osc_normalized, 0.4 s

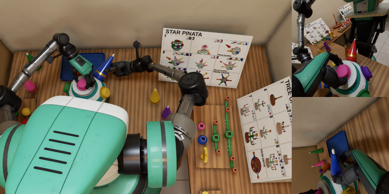R 504 24 145, -29 96 -3, 59 15 -79, 52, tips 18 13 125, 25 80 126, 7 80 125, -10 41 58, -22 41 52. L 405 120 209, -28 14 -95, 47 88 -1, 42, tips 17 -18 124, 24 -73 125, 7 -77 125, -10 -43 56, -22 -42 51. Base. Camera -131 -160 1312, 38 -1 -92, -2 -100 0

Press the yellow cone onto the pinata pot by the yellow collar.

[-0.022, -0.429, 0.066, -0.097, -0.131, 0.051, -0.13, -0.003, -0.006, 0.000, -0.005, 0.007, 0.000, -0.006, 0.003, 0.000, 0.001, 0.003, 0.029, 0.007, -0.016, 0.032, 0.000, 0.000, 0.000, 0.000, 0.000, 0.000, 0.44, 0.000, 0.000, 0.000, 0.000, 0.000, 0.000, 0.000, 0.000, 0.000, 0.000, 0.000, 0.000, 0.000, 0.000, 0.000, 0.000, 0.000, 0.000]
